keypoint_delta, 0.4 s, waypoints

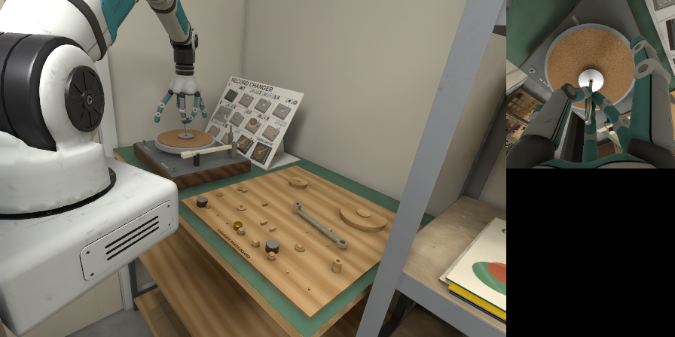R -213 280 999, 0 100 0, 60 0 -80, 2, tips 0 -9 146, 90 -29 145, 5 7 146, -6 7 146, -89 -29 145. Base. Camera 436, 3 41 91, 100 -8 0

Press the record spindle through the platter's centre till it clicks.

R500507500502501497496501505t500510494i500500500m494493494r506491493l500500500
